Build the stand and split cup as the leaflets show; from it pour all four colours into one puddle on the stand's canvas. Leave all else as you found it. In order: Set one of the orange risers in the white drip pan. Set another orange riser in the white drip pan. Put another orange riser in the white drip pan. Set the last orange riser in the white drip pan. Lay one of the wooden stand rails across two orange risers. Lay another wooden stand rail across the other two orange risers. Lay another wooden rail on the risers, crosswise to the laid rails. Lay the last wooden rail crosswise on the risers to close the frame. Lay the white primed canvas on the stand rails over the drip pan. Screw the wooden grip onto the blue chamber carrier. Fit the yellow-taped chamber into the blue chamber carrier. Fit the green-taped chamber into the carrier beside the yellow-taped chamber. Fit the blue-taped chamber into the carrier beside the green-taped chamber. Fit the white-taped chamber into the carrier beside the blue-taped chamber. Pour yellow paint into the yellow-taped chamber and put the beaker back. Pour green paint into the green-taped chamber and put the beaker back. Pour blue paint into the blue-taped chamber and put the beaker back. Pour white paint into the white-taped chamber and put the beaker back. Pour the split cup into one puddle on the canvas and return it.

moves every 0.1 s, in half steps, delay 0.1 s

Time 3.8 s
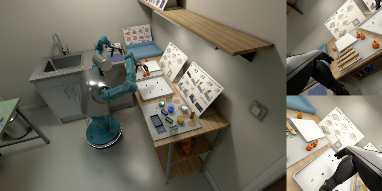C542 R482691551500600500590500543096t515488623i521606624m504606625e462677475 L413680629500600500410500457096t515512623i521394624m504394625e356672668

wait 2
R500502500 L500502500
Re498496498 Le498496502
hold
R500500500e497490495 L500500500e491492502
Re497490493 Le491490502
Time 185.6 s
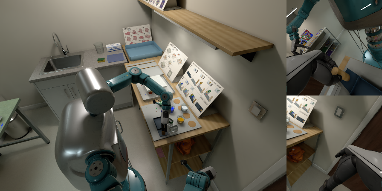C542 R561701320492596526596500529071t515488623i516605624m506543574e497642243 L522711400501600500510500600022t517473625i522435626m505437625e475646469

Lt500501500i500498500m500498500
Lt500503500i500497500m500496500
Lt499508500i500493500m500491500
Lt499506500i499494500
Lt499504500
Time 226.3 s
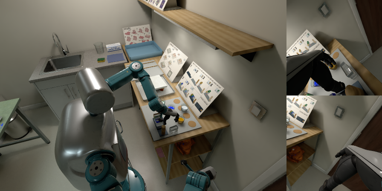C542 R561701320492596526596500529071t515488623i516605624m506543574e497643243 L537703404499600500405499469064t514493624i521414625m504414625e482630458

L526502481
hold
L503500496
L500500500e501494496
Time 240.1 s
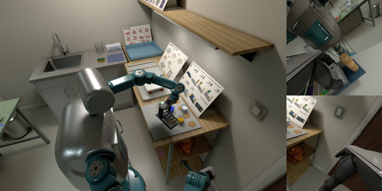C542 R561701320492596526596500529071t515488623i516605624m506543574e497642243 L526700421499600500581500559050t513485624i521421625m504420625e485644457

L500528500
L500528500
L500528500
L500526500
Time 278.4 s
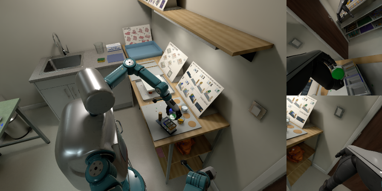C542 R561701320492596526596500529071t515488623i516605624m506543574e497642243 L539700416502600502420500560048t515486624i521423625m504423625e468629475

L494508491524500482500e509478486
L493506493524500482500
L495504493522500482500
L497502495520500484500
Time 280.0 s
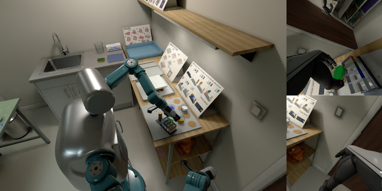C542 R561701320492596526596500529071t515488623i516605624m506543574e497642243 L538702414523592531420500561048t515486624i521423625m504423625e472628471

L500500500502500498500
L500500500
L498500500502500498500
L498500500503500496500
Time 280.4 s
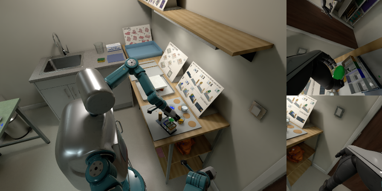C542 R561701320492596526596500529071t515488623i516605624m506543574e497642243 L538702414524592532420500560048t515486624i521423625m504423625e472628470

hold
L500500498502500498500
L500500498502500498500
L500500498502500498500
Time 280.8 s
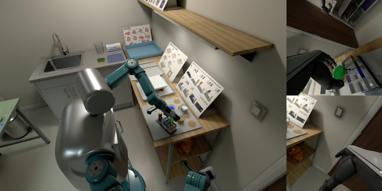C542 R561701320492596526596500529071t515488623i516605624m506543574e497642243 L538702414526591534420500561048t515486624i521423625m504423625e472628470

L498500500502500498500
hold
L498500500502500498500
hold
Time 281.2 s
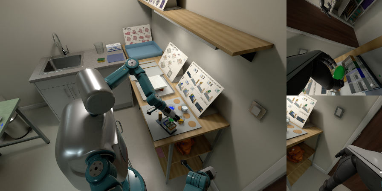C542 R561701320492596526596500529071t515488623i516605624m506543574e497642243 L537702414527590535420500560048t515486624i521423625m504423625e473628470

L500502498502500498500
L500502498502500498500
L500500500502500498500
L500500500502500498500
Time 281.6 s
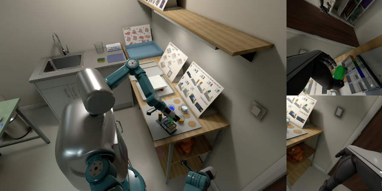C542 R561701320492596526596500529071t515488623i516605624m506543574e497642243 L537702414528589536420500560048t515486624i521423625m504423625e473628469

hold
L498500500502500498500
L498500500
L498500500502500498500
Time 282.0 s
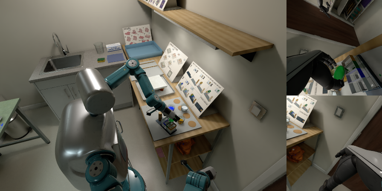C542 R561701320492596526596500529071t515488623i516605624m506543574e497642243 L537702414529588538420500561048t515486624i521423625m504423625e473629469

L500500500502500498500
L500500498502500498500t502482498
L498500498502500498500
hold
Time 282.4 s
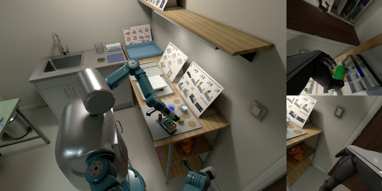C542 R561701320492596526596500529071t515488623i516605624m506543574e497642243 L537702414529587539420500560048t516486625i521423625m504423625e474629469

L500500500502500498500
L500502500503500496500
hold
L498500500502500498500
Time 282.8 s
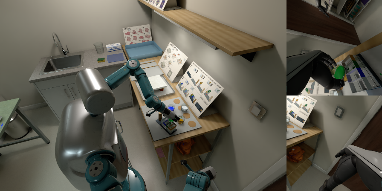C542 R561701320492596526596500529071t515488623i516605624m506543574e497642243 L537702413531586540420500560048t516486625i521423625m504423625e474629468

L498500500502500498500
Lt500482497
L500500500502500498500
hold
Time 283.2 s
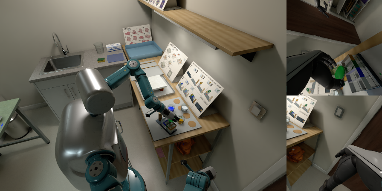C542 R561701320492596526596500529071t515488623i516605624m506543574e497642243 L537703413532585541420500561048t516486625i521423625m504423625e474629468

hold
hold
L500500500
hold
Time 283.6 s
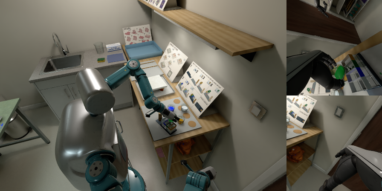C542 R561701320492596526596500529071t515488623i516605624m506543574e497642243 L537702413532585542420500561048t516486625i521422625m504423625e475629468

L500500498502500498500
hold
L498500500502500498500
L498500500502500498500
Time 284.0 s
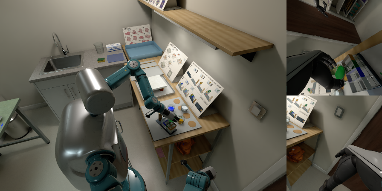C542 R561701320492596526596500529071t515488623i516605624m506543574e497642243 L537702413533584543420500561048t516486625i521422625m504423625e475629468

L498502500502500498500
L500502500502500498500
L500500500502500498500
L498500500502500498500t499483497
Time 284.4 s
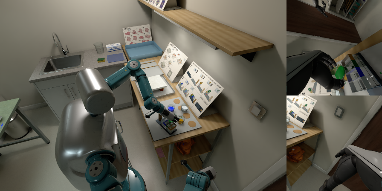C542 R561701320492596526596500529071t515488623i516605624m506543574e497642243 L537703413534583544420500560048t516486625i521422625m504423625e475630467

L498500500502500498500
L500500500502500498500
L500500498502500498500
L498502498502500498500
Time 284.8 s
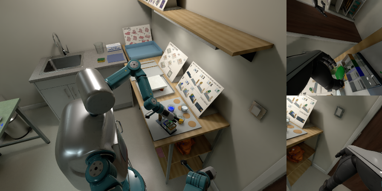C542 R561701320492596526596500529071t515488623i516605624m506543574e497642243 L537702413535582546420500560048t515486624i521423625m504422625e476630467

L498502500502500498500
hold
L500500500502500498500
L500500498503500496500
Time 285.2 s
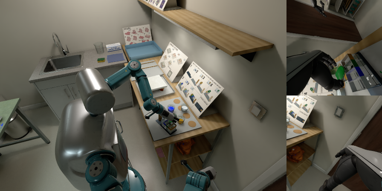C542 R561701320492596526596500529071t515488623i516605624m506543574e497642243 L537703413535581547420500560048t515486624i521423625m504422625e476630466

hold
L498500500502500498500
hold
L500500500500500500500
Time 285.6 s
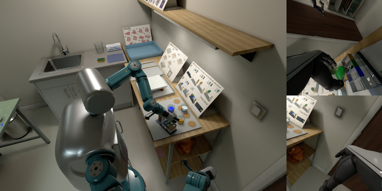C542 R561701320492596526596500529071t515488623i516605624m506543574e497642243 L536703413537579548420500561048t515486624i521423625m504422625e477630466

L504498503493500505500e493490507
L505496505485500511500
L507494507478500516500
L507496506476500519500
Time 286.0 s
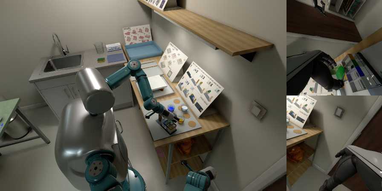C542 R561701320492596526596500529071t515488623i516605624m506543574e497642243 L537702413533584543420500561048t515486624i521423625m504422625e474629468

L509494508476500519500
L507494507476500518500t502482498
L505494507479500514500
L503496505483500511500
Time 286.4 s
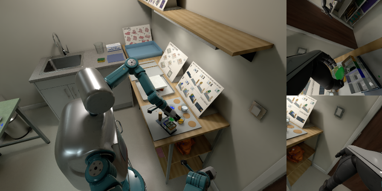C542 R561701320492596526596500529071t515488623i516605624m506543574e497642243 L538702414521594527420500561048t515486624i521423625m504422625e471627472

L504498503488500508500
L502498502493500505500
L502498502495500503500
hold
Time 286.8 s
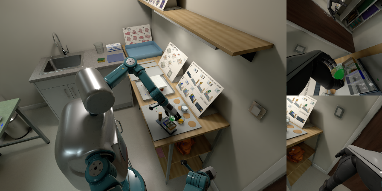C542 R561701320492596526596500529071t515488623i516605624m506543574e497642243 L538701415516597520420501561048t515486625i521422625m504422625e469627473

hold
hold
hold
hold
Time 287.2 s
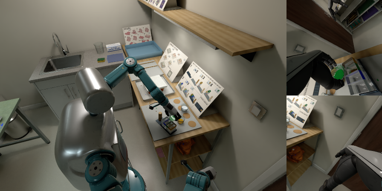C542 R561701320492596526596500529071t515488623i516605624m506543574e497642243 L538701415516597519420501561048t515486625i521422625m504422625e469627473

hold
hold
L502498502495500505500
L507494506490500510500
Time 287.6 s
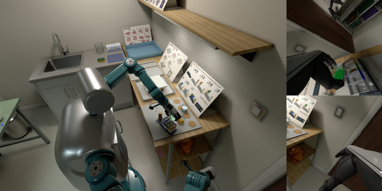C542 R561701320492596526596500529071t515488623i516605624m506543574e497642243 L538701415515597519420501561048t515486625i521422625m504422625e469627473

L511492508485500513500e498490498
L512492511483500513500e496492501
L512490511481500512500
L512488511481500514500
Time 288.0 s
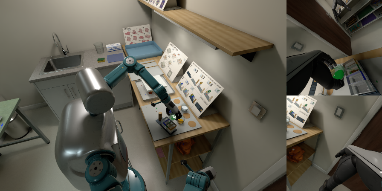C542 R561701320492596526596500529071t515488623i516605624m506543574e497642243 L540700416506599509420500561048t515486625i521422625m504422625e469626473

L513490509479500514500
L513492509481500514500
L512492511481500514500t500482497
L512492511481500514500
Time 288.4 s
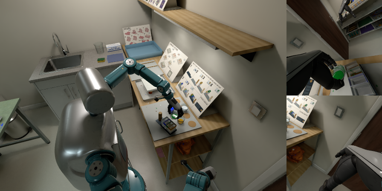C542 R561701320492596526596500529071t515488623i516605624m506543574e497642243 L542698418496600494420500561048t515486625i521422625m504422625e468632475

L512492511481500512500
L512492511481500512500
L510492510483500515500
L510494512483500515500
